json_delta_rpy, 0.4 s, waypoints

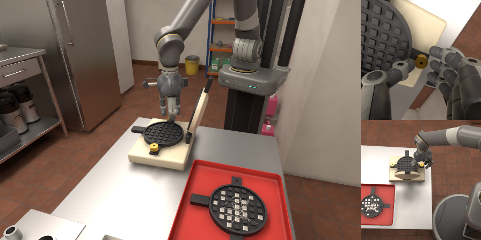R 527 -103 87, -4 -3 -100, -72 -70 6, 28, tips 0 -23 175, 30 24 177, 0 28 179, -30 24 177. Base. Camera 1097 368 497, -69 -51 -51, -60 80 0

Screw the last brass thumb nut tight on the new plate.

{"arm": {"position": {"x": 2.6, "y": -2.4, "z": 0.5}, "rotation": {"roll": -0.1, "pitch": -0.1, "yaw": 4.4}, "grip": 0.27, "thumb": {"thumb_x": 0.0, "thumb_y": -13.3, "thumb_z": 1.7}, "index": {"index_x": 0.0, "index_y": 3.1, "index_z": 0.7}, "middle": {"middle_x": 0.0, "middle_y": -0.6, "middle_z": -1.0}, "ring": {"ring_x": 0.0, "ring_y": 1.8, "ring_z": 0.5}}, "base": {"forward": 0.1, "left": 0.0, "turn_left": 0.0}}
